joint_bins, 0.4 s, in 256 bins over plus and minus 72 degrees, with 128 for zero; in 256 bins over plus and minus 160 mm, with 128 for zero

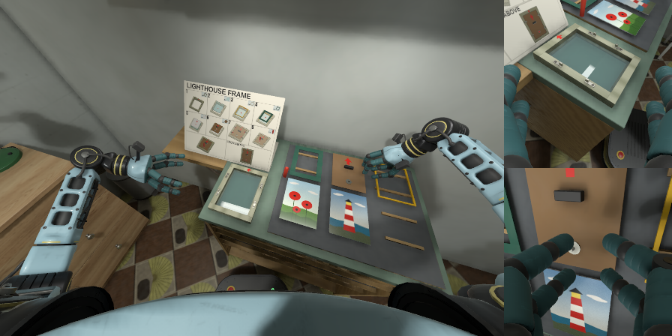R joints 39 68 -39 75 -88 80 -75, 494 -451 90, 13 31 -94, -29 -90 -33, 24, tips 19 -20 131, 19 20 131, -19 20 131, -19 -20 131. L joints 5 40 6 97 -76 89 -154, 444 236 152, 12 -89 -44, -97 -20 16, 112, tips 19 66 131, 19 -66 131, -19 -66 131, -19 66 131. Torso joints 761. Base. Camera 127 -1 603, 60 -1 -80, -1 -100 0

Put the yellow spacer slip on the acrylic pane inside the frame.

138 118 119 109 106 131 122 55 128 128 128 128 128 128 128 128 128 128 128 128 128 128 128 128 128 128 128 255 128 128 128 128 128 128 128 128 128 128 128 128 128 128 128 128
